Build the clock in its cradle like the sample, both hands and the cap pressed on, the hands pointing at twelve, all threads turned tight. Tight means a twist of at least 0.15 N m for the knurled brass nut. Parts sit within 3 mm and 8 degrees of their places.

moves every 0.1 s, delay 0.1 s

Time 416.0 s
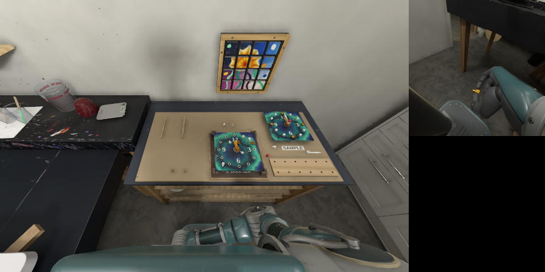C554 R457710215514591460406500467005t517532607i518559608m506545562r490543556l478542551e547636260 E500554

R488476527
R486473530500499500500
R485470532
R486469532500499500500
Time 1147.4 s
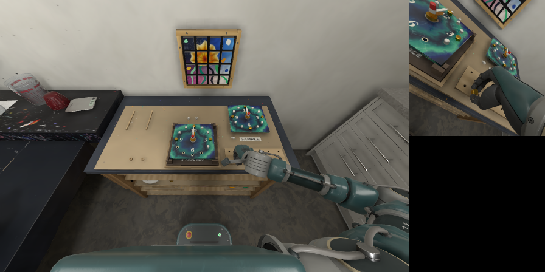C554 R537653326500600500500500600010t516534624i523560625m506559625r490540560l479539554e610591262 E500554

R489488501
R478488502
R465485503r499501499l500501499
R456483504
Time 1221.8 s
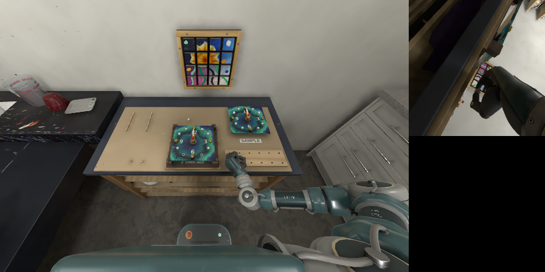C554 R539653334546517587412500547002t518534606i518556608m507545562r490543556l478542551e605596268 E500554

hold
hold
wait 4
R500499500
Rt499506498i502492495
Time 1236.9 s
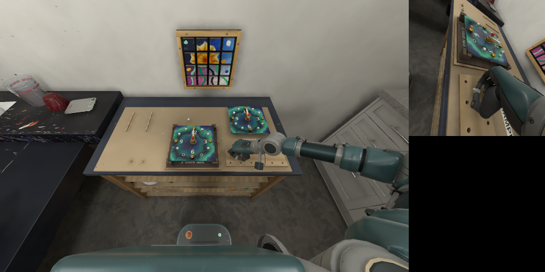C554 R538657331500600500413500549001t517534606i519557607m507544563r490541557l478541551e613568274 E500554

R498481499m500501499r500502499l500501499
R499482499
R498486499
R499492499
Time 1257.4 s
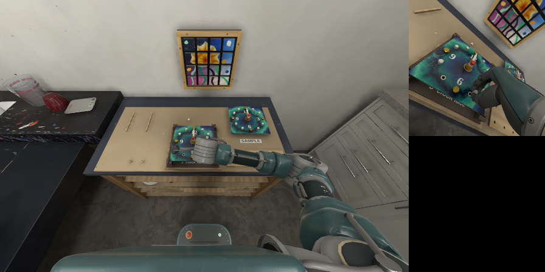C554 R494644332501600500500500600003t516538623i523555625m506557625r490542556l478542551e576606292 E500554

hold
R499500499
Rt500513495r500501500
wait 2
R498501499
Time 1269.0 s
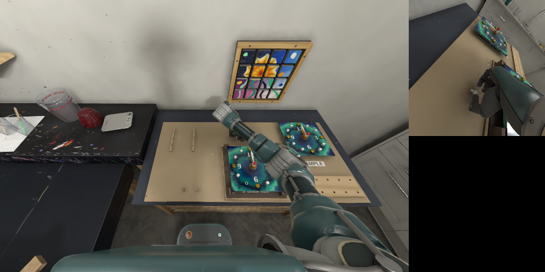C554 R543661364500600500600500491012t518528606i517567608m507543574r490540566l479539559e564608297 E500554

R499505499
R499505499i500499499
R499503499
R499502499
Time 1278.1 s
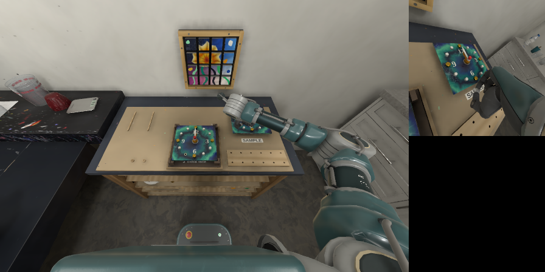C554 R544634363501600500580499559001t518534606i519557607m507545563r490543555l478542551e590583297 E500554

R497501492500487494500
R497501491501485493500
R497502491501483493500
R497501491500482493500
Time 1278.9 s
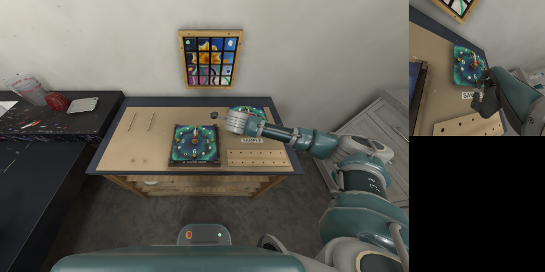C554 R543636357519598505547487588001t517534606i520557607m507545563r490543555l478542551e595582293 E500554

R497502490501482492500
R497502489501482492500
R497502490500482492500
R497502490500482492500
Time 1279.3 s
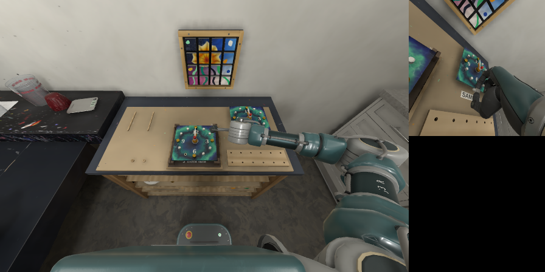C554 R542637353529595513517482597001t517534606i520557607m507545563r490543555l478542551e599579290 E500554

R497502489500482492500
R497502489500481492500
R497502489500482492500e512492490
R497502489501482493500e510490491
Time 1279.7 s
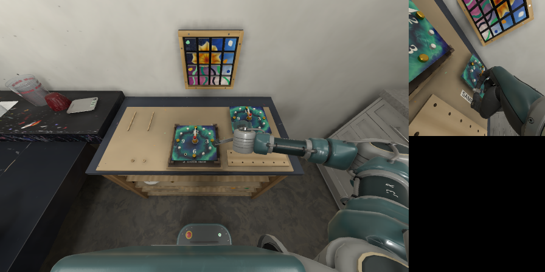C554 R542638350535592520493481598001t517534606i520557607m507545563r490543555l478542551e602578287 E500554

R498502490501482493500e510492489
R498502489500481492500
R498503489500482492500t502507497
R497502489500482492500
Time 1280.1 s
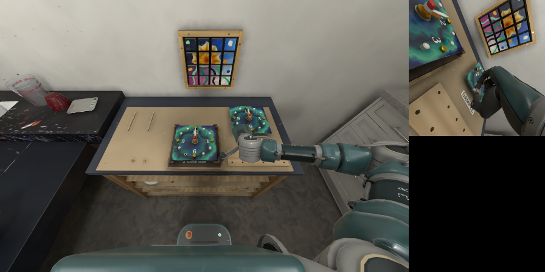C554 R541639347538587530465483592001t517534606i520557607m507545563r490543555l478542551e606575283 E500554

R497502489500482492500
R498502489501482492500
R498503490501482492500
R498503489500482492500
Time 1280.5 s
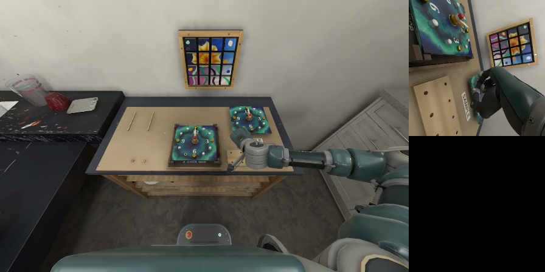C554 R540640343539582542439489578001t518534606i520557607m507545563r490543555l478542551e610572277 E500554

R498502489500481492500
R499502490500482493500e508489489
R498502490501483493500
R498502490503484492500
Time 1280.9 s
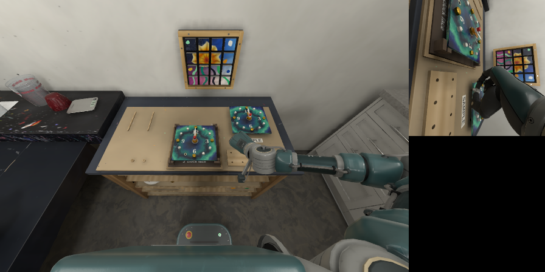C554 R540640340536578550422496562001t518534606i520557607m507545563r490543555l478542551e613569274 E500554

R498504489508490490500
R499506489513495490500
R498507489516498490500
R499506490518499490500
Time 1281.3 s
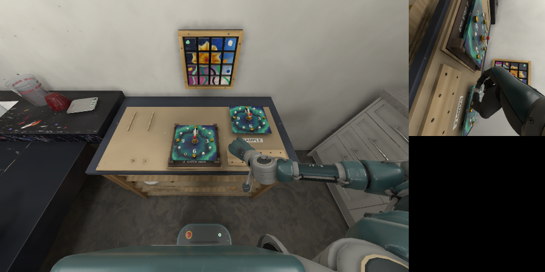C554 R540642336540563567414500551001t518534606i520557607m507545563r490543555l478542551e613573272 E500554

R498506490518499490500
R498506491518499490500e492520504
R499506491518499490500e491519505
R499506491518499490500
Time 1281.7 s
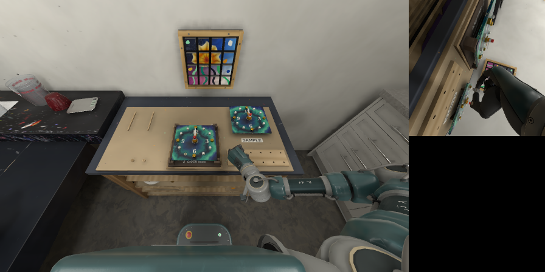C554 R540644333545542579413499550001t518534606i520557607m507545563r490543555l478542551e611580273 E500554

R499507491517499489500
R499507491517499489500
R499506492516499490500
R499506493515499491500
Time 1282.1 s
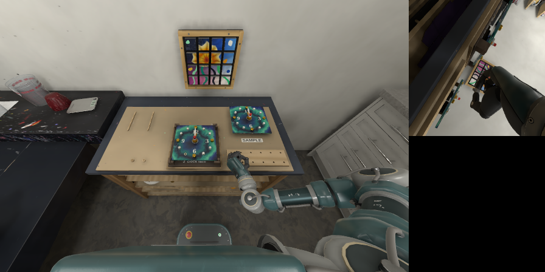C554 R540645330548514587412499548001t518534606i520557607m507545563r490543555l478542551e607588274 E500554

R499510494512499493500
R500513495509499495500
R500514497505499497500
R499513499
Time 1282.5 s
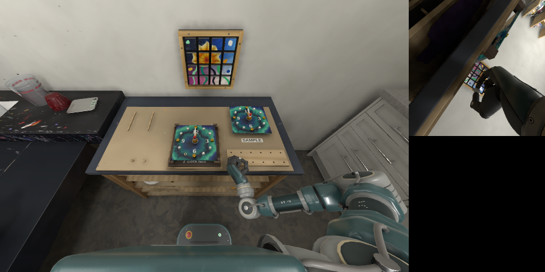C554 R540649328547496588412499547001t518534606i520557607m507545563r490543555l478542551e603595274 E500554

R499508499
R499503499
hold
hold
hold
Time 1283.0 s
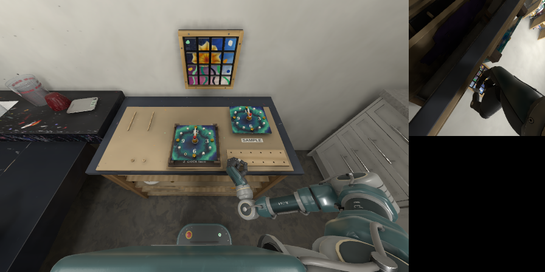C554 R540652328546496588411500546001t518534606i520557607m507545563r490543555l478542551e601598274 E500554

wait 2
R499501499
R499503499e497500503
R499505499
R499504500
R499504499t503507497i500493497
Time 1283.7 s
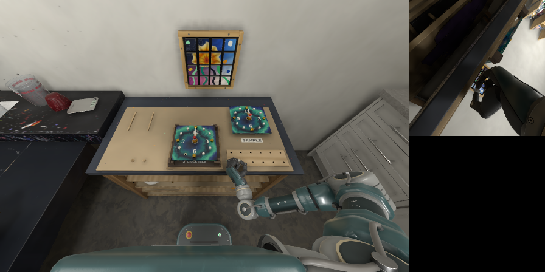C554 R540654328546496588411500546001t518534606i520557607m507545563r490543555l478542551e600598275 E500554

R500503499
R500503499
R499503499
R499502499
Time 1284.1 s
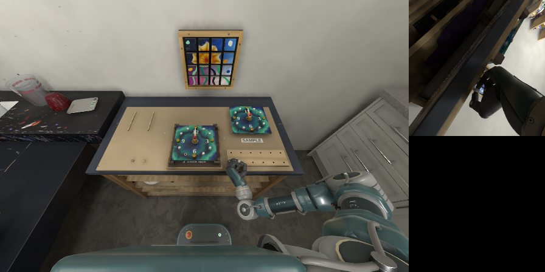C554 R540655328546496588411500546001t520534606i519556607m507545563r490543555l478542551e599599275 E500554

R499502499
hold
R499501499
R499501499t499507497i501494497
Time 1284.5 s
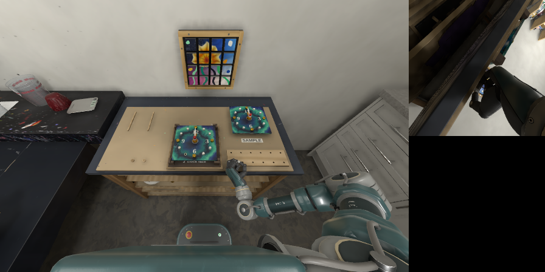C554 R540656328546496588411500546001t520534606i519556607m507545563r490543555l478542551e599600275 E500554

R499502499
R499502499
R499502499
R499499499
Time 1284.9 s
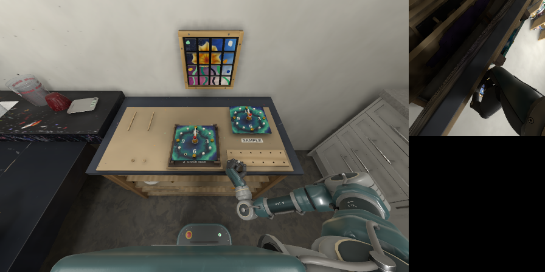C554 R540657328546496588411500546001t518534606i519557608m507545563r490543555l478542551e599600275 E500554

hold
hold
hold
hold
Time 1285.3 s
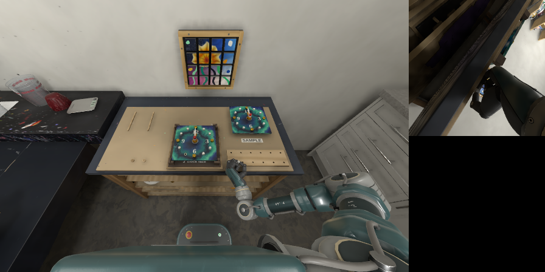C554 R540656328546496588411500546001t518534606i519557608m507545563r490543555l478542551e599600275 E500554

hold
Rt501504498i501497498
Rt499500500i500499500
Rt500499500i500501500
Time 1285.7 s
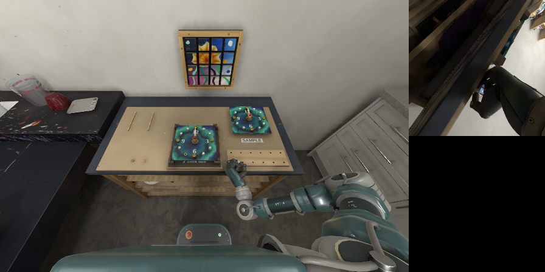C554 R540656328546496588411500546002t519534607i519557608m507545563r490543555l478542551e599600275 E500554

Rt500498500i500501500
Rt500498499i500502499
Rt500497500i500503500
Rt499492500i499509500m500499504r500498504l501498502
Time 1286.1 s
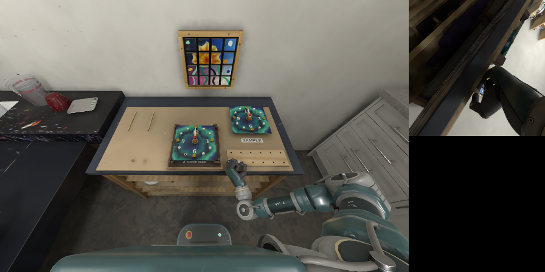C554 R540656328546496588411500546006t519531606i518560608m507545563r490543555l478542551e599600275 E500554

Rt499494500m500500506r500499503l501497503
Rt499497500m500500506r500498506l500498505
Rm499500506
Rm499499505l500499503
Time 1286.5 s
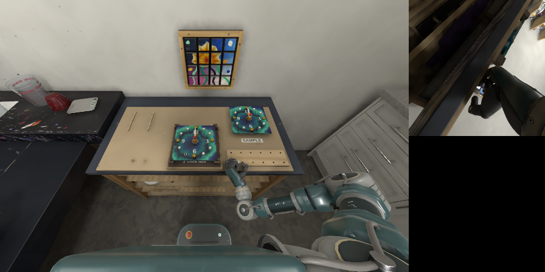C554 R540656328546496588411500546015t518525606i518568608m507544570r490541561l478539555e599600275 E500554

Rr500500502l501500502
Rr500500502l501500502
Rr500500502
Rr500500502l500500501
Rr500500502l500500501
hold
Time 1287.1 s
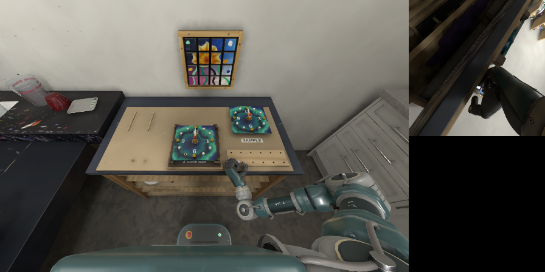C554 R540656328546496588411500546015t517525607i518568608m506543574r490541565l479539559e599600275 E500554

R499498499
R499496499
R499494500
R499491500
R499487499
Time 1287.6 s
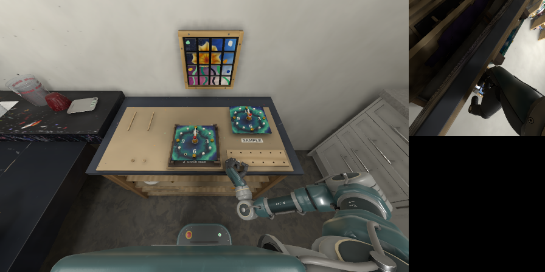C554 R540655328546496588411500546015t517525607i518568608m506543574r490541566l479539559e600599275 E500554

R499485499
R499485499
R499487499
R499489499
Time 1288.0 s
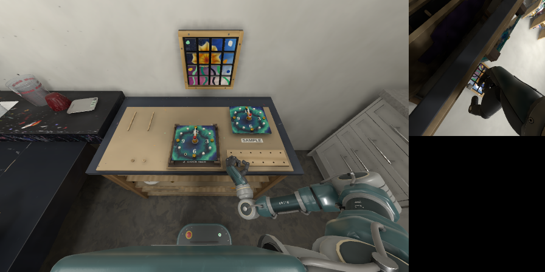C554 R540649328547496588411500547015t517525607i518568608m506543574r490541566l479539559e602596274 E500554

R499493499
hold
hold
hold
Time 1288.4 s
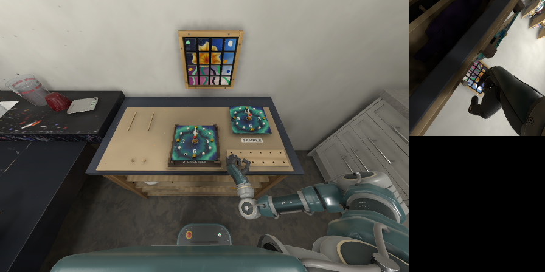C554 R540647328546496588411500547015t517525607i518568608m506543574r490541566l479539559e603595274 E500554

R499497500497502503500
R498495501494503505500
R498493502491505507500
R499492503489506508500
